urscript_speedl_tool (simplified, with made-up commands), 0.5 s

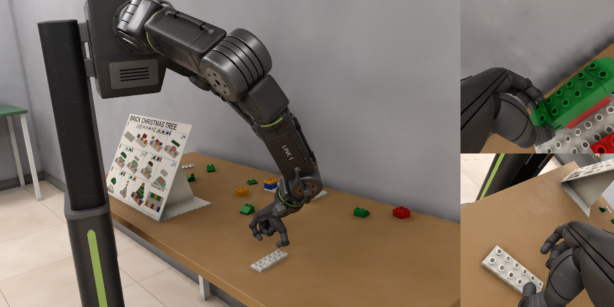R 54 463 924, 1 100 0, -70 0 71, 28, tips 13 11 90, 13 67 91, 5 37 62, -8 34 55, -18 33 50. L 172 455 1429, 1 100 1, -75 1 -66, 26, tips 13 -18 104, 21 -57 105, 6 -57 105, -9 -36 47, -18 -35 43. Base. Camera 506, -2 25 97, 100 8 0

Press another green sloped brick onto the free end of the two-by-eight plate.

right: speedl(in_tool([0.000, 0.000, 0.000, 0.00, 0.00, 0.00]), a=5)
right: rq_move(166)
right: set_thumb([0.000, 0.000, 0.000])
right: set_index([0.000, 0.000, 0.000])
right: set_middle([0.000, 0.000, 0.000])
right: set_ring([0.000, 0.000, 0.000])
right: set_little([0.000, 0.000, 0.000])
left: speedl(in_tool([-0.002, 0.000, 0.009, 0.00, 0.00, 0.00]), a=5)
left: rq_move(221)
left: set_thumb([0.000, -0.017, -0.010])
left: set_index([-0.001, 0.007, -0.004])
left: set_middle([0.000, 0.006, -0.005])
left: set_ring([0.000, 0.000, 0.000])
left: set_little([0.000, 0.000, 0.000])
set_base([0.000, 0.000, 0.000])
